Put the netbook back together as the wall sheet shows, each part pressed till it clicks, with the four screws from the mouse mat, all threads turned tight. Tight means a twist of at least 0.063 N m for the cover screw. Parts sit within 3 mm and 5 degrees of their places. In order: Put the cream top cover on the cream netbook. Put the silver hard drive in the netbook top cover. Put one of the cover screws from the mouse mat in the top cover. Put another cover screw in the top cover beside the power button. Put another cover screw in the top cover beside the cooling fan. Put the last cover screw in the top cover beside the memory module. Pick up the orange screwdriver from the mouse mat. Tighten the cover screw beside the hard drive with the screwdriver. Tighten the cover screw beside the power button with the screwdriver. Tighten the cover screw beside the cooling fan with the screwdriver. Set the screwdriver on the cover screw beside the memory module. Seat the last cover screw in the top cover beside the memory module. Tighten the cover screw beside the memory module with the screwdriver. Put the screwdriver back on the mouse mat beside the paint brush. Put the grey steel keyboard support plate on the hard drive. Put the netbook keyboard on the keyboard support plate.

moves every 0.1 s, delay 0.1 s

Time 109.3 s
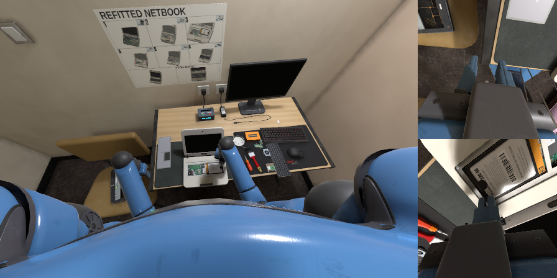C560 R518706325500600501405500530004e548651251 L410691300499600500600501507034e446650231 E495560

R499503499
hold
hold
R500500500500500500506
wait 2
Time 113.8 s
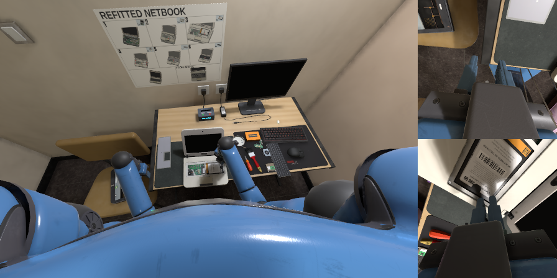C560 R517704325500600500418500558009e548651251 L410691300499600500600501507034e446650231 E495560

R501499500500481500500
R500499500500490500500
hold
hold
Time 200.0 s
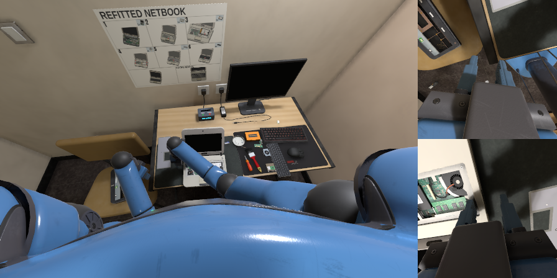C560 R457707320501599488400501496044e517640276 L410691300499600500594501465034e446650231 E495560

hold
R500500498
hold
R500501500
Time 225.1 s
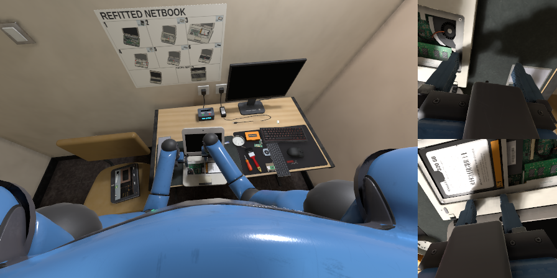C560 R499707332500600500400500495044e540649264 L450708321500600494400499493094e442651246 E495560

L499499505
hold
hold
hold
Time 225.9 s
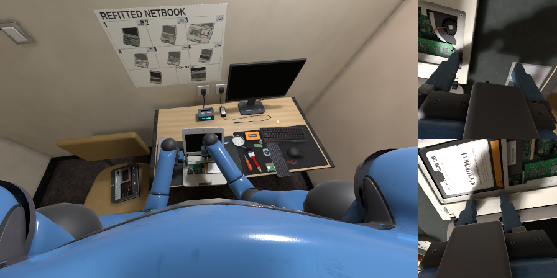C560 R499707332500600500400500495044e540649264 L450707322500600495400499492094e442651246 E495560

L500499502502501500460
L501497503504502500460
L505498503
L509499502500501500460
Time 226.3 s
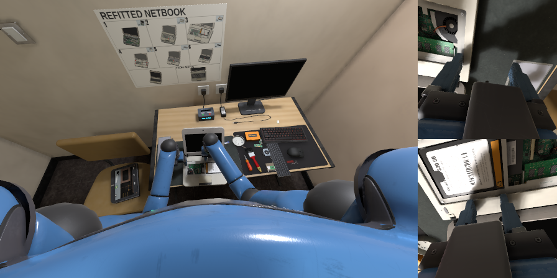C560 R499707332500600500400500495044e540649264 L451706322500600499400500493076e442651244 E495560

L510500503500500500466
L510501503
L509501503
L508500502
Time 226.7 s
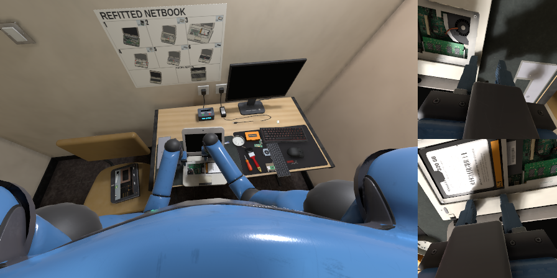C560 R499707332500600500400500495044e540649264 L455706323500600499400500493034e442651245 E495560

L508501502
L507501502
L504501502
L502501502
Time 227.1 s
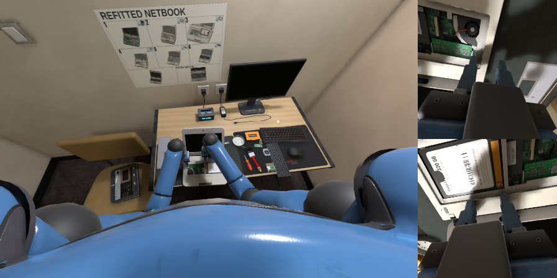C560 R499707332500600500400500495044e540649264 L458706323500600499400500493034e443651246 E495560

L501502502
hold
hold
hold
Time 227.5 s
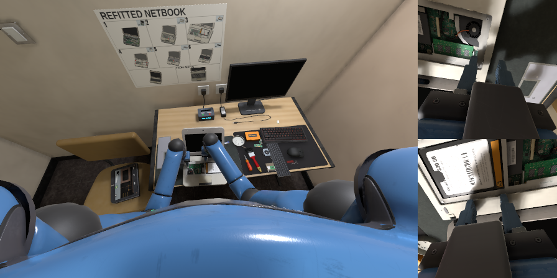C560 R499707332500600500400500495044e540649264 L459706323500600499400500494034e443651246 E495560

hold
hold
hold
L500502501
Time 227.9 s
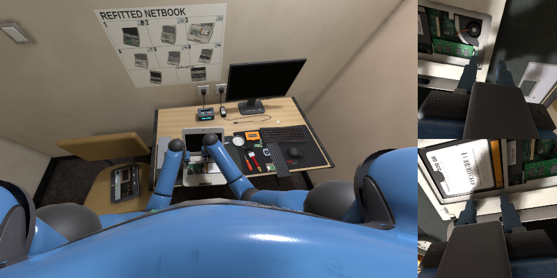C560 R499707332500600500400500495044e540649264 L459706323500600499400500494034e443651246 E495560

L500503501
L500504502
L499504502
L499504502
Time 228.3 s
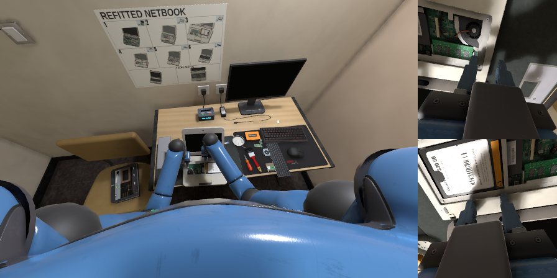C560 R499707332500600500400500495044e540649264 L459707323500600499400500494034e443651246 E495560

L500504501
hold
L499502501
hold
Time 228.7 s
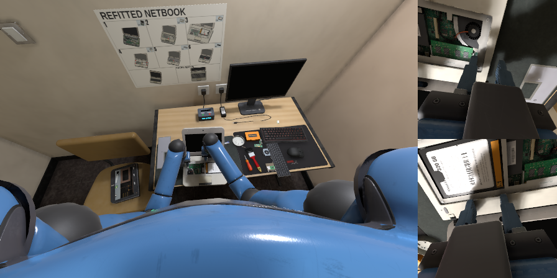C560 R499707332500600500400500495044e540649264 L459708323500600499400500494034e443651246 E495560

hold
L499501502
hold
hold
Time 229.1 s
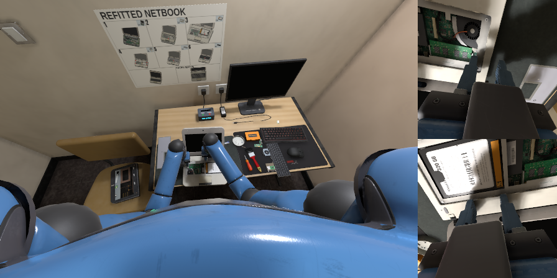C560 R499707332500600500400500495044e540649264 L459708323500600499400500493034e443651246 E495560

L499501501
hold
hold
hold
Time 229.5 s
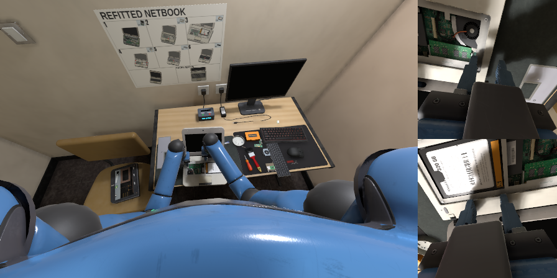C560 R499707332500600500400500495044e540649264 L458708323500600499400500494034e443651246 E495560

hold
hold
L499501501
hold
hold
L498501502
hold
hold
L499501501
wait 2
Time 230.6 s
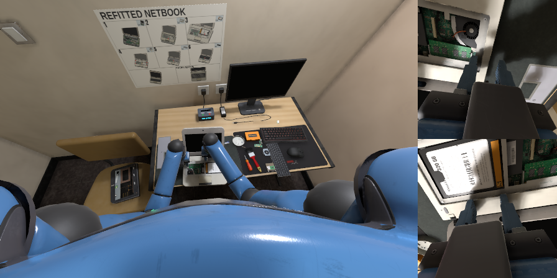C560 R499707332500600500400500495044e540649264 L458708323500600499400500494035e443651245 E495560

L500500502499500500519
L501498501
L502494500500497500500
L502490499500491500500
L502491498500477500500
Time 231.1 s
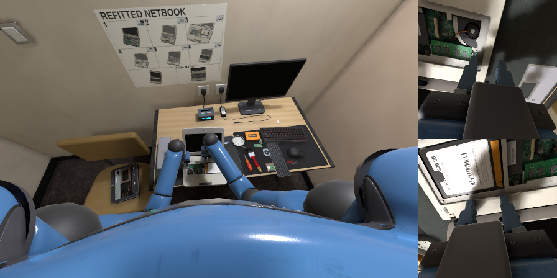C560 R499707332500600500400500495044e540649264 L459707323500600499400500492037e443651245 E495560

L502496497500464500500
L503499497499458499500
L503500496499456499500
L503501496499456500500
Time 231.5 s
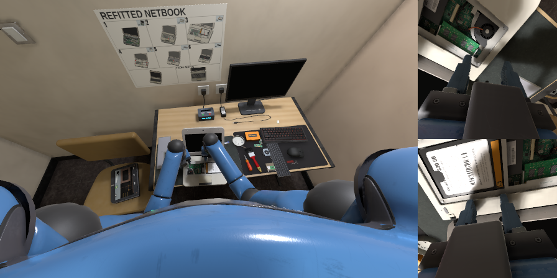C560 R499707332500600500400500495044e540649264 L460704321501600499415501447054e442651244 E495560

L505501496499457500500
L507501496499456500500
L509502496499457501500
L510503495500460502500
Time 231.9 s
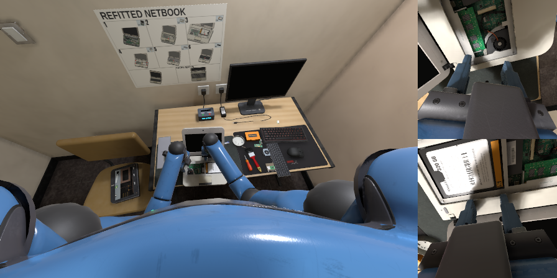C560 R499707332500600500400500495044e540649264 L462704318502600499467500405054e442651242 E495560

L510504495500465502500
L507505497500478501500
L502506500500492500500
hold
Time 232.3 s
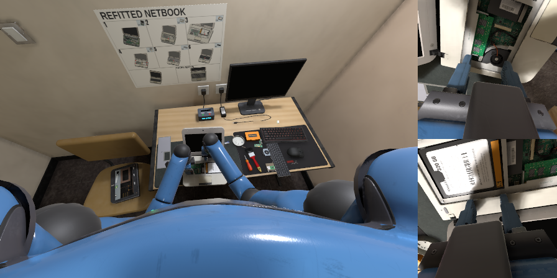C560 R499707332500600500400500495044e540649264 L466705316499600500516500401054e442651240 E495560

L500502502
hold
hold
hold
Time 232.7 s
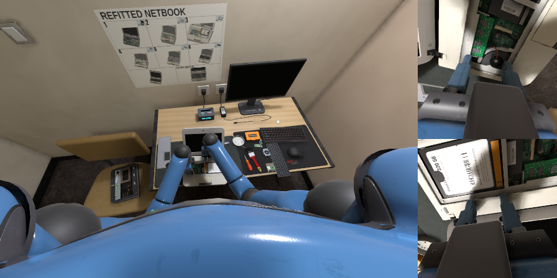C560 R499707332500600500400500495044e540649264 L466706316499600500518500402054e442651240 E495560

hold
hold
hold
hold
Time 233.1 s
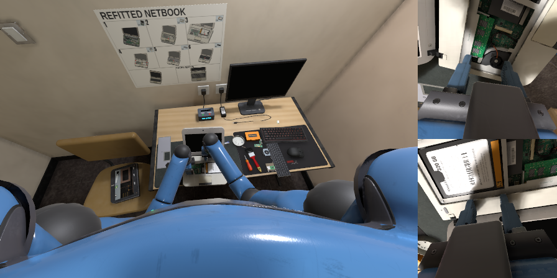C560 R499707332500600500400500495044e540649264 L466706316500600500517500402054e442651240 E495560

hold
hold
hold
L499501501500502500500
